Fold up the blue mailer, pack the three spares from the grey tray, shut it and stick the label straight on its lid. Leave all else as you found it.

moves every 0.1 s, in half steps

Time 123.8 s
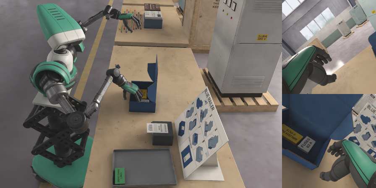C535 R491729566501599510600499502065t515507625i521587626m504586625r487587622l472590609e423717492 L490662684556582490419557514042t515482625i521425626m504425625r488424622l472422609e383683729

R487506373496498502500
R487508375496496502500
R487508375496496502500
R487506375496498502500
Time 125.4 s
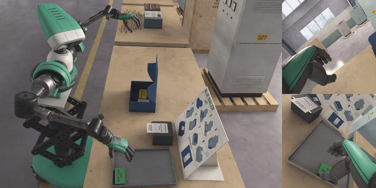C535 R481735453500600502600500508065t515507625i521587626m504586625r487587622l472590609e378678473 L490662684556582490419557514042t515482625i521425626m504425625r488424622l472422609e383683729

R493504425496498500500
R496502474
hold
hold
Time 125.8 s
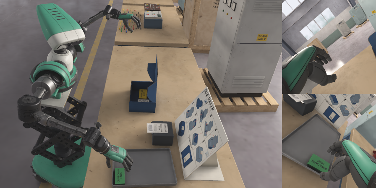C535 R480736443500600500600500509065t515507625i521587626m504586625r487587622l472590609e380681473 L490662684556582490419557514042t515482625i521425626m504425625r488424622l472422609e383683729

hold
hold
R512524499
R522546498500502500500
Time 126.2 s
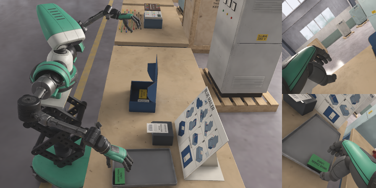C535 R480737443500600500600500509065t515507625i521587626m504586625r487587622l472590609e381682473 L490662684556582490419557514042t515482625i521425626m504425625r488424622l472422609e383683729

R524556496500504500500
R520552497
R512542499
R504532500
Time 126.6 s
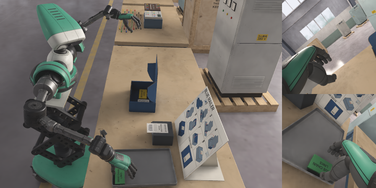C535 R485749443500600500600500508065t515507625i521587626m504586625r487587622l472590609e385688472 L491662684556582490419557514042t515482625i521425626m504425625r488424622l472422609e383683729

R506520500
R512514501
R518512501t500501500
R520514501
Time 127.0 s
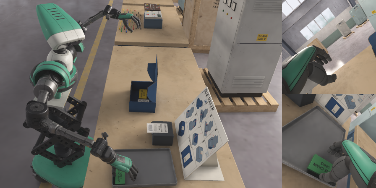C535 R487751443500600500600500507070t515502624i521587626m504586625r487587622l472590609e388691472 L490662684556582490419557514042t515482625i521425626m504425625r488424622l472422609e383683729

R516514501t500506500
Rt501509500
Rt501511501
Rt501511501
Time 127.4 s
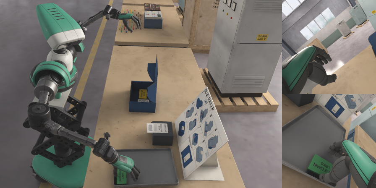C535 R488752443499600500600501507069t515502624i521587626m504586625r487587622l472590609e389692473 L490662684556582490419557514042t515482625i521425626m504425625r488424622l472422609e383683729

Rt501510501
R506508500t501511501
R508502501t501512500
R512500501
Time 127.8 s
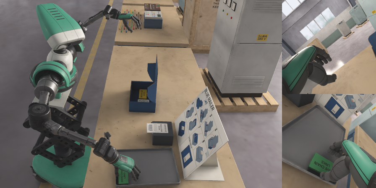C535 R489751443499600500600501507062t515509624i521587626m504586625r487587622l472590609e390693473 L490662684556582490419557514042t515482625i521425626m504425625r488424622l472422609e383683729

R516500501t501508500
R514500501t501504500
R508500501500502498500t501502501
Rt500500501
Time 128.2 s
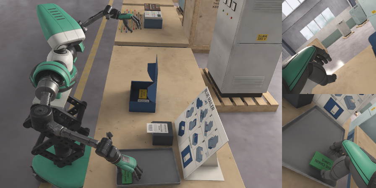C535 R491751443500600500600500507059t515513625i521587626m504586625r487587622l472590609e391694473 L490662684556582490419557514042t515482625i521425626m504425625r488424622l472422609e383683729

Rt500498500
Rt500498500
R500500500t500497500
R498494500t500497500
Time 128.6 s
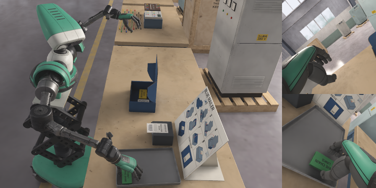C535 R491751443500600500600500507061t515510625i521587626m504586625r487587622l472590609e391694473 L490662684556582490419557514042t515482625i521425626m504425625r488424622l472422609e383683729

R494492500t500501500r500498500l500497500
R492496499t500506500i500498500m500498500
R492504499t500501500l500499500
R496514502t500501500r500498500l500499500
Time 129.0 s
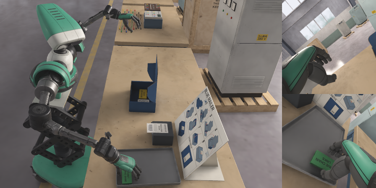C535 R490751443500600500600500507057t515512625i521585626m504585625r487585622l472587609e390693473 L490662684556582490419557514042t515482625i521425626m504425625r488424622l472422609e383683729

R498516502t500497500i500498500m500498500
hold
hold
hold
Rt500505500i500495500m500494500r500495500l500495500
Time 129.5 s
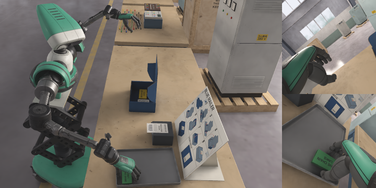C535 R490753443500600500600500507058t515510625i521583626m504583625r487584622l473586609e390693473 L490662684556582490419557514042t515482625i521425626m504425625r488424622l472422609e383683729

R500500500t500511500i500489500m500489500r500489500l500490500
Ri500488500m500489500r500488500l500489500
Rt500505500i500495500m500495500r500495500l500497500
Rt500501499m500499499l500496500
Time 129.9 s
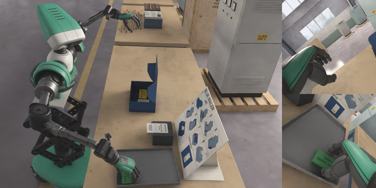C535 R490753443500600500600500507042t515517625i521574626m504574626r487574622l473575610e390693473 L490662684556582490419557514042t515482625i521425626m504425625r488424622l472422609e383683729

Rt500508498i500498499m500499499r500498499l500496500
Rt500513498i499494499m500497499
Rt500515497i499493498
Rt500515498i500492499m500495499
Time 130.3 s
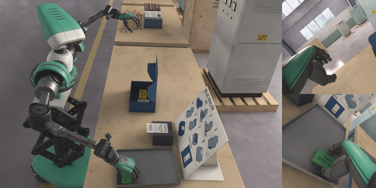C535 R490753443500600500600500507040t516519624i521574625m504574625r487574622l473571610e390693473 L490662684556582490419557514042t515482625i521425626m504425625r488424622l472422609e383683729

Rl500498500
Rm500494499
Rm500495499
hold
R500486500
R500464500
R498444500
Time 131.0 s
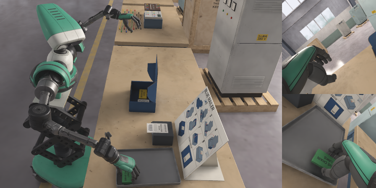C535 R490750443500600500600500507040t516519625i521574626m504574625r487574622l473570610e389692473 L491662684556582490419557514042t515482625i521425626m504425625r488424622l472422609e383683729

R498438500
R500424502
R499404508
R501410536
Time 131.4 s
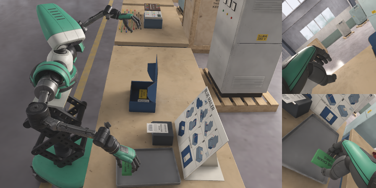C535 R490734444500600500600500507040t516519625i521574626m504574625r487574622l473570610e389690473 L490662684556582490419557514042t515482625i521425626m504425625r488424622l472422609e383683729

R502444576500502500500t499515497
R502476610
R501492626
R502500633500502500500
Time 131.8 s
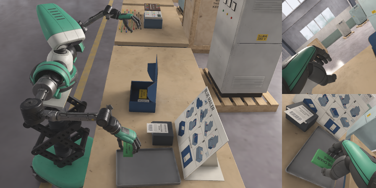C535 R490726464500600500600500506040t515519624i521574626m504574625r487574622l473570610e383684472 L490662684556582490419557514042t515482625i521425626m504425625r488424622l472422609e383683729

R504502633
R504500633502502500500
R504500633
R504500633
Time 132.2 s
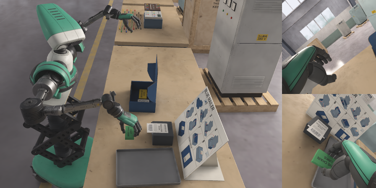C535 R491726493500600500600500504040t515519624i521574626m504574625r487574622l473570610e384685472 L490662684556582490419557514042t515482625i521425626m504425625r488424622l472422609e383683729

R502500631502502500500
R502498631
R504498631e577564518
R506498631500502500500e588562529
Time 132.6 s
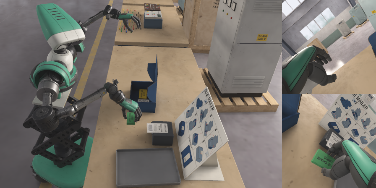C535 R492726521500600500600500503040t515519624i521574626m504574625r487574622l473570610e398698474 L490662684556582490419557514042t515482625i521425626m504425625r488424622l472422609e383683729

R504498631
R504500631502502500500
R504500631
R504500631
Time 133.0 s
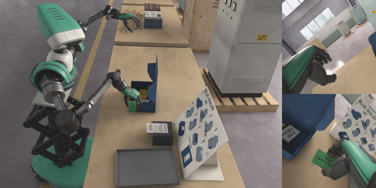C535 R493726545500600500600500502040t515519624i521574626m504574625r487574622l473570610e419709486 L490662684556582490419557514042t515482625i521425626m504425625r488424622l472422609e383683729

R504500633500502500500
R504500633e588514591
R504498633502502498500e579506596
R504498631e571502601
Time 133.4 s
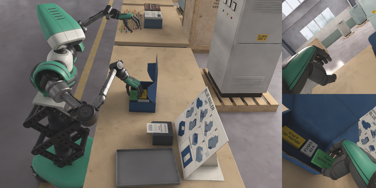C535 R494726577500600500600500500040t515519624i521574626m504574625r487574622l473570610e437713505 L491662684556582490419557514042t515482625i521425626m504425625r488424622l472422609e383683729

R504500631e562498607
R511500623500500500500e550492606
R526502608500502500500e537488599
R546506588e526486584
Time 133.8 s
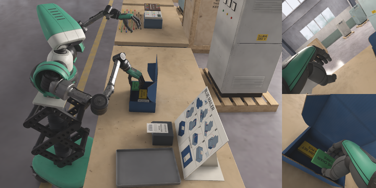C535 R496726601500600499600500500040t515519624i521574626m504574625r487574622l473570610e449712528 L491662684556582490419557514042t515482625i521425626m504425625r488424622l472422609e383683729

R567512565e519484570
R563532539
R535560515
R510574501
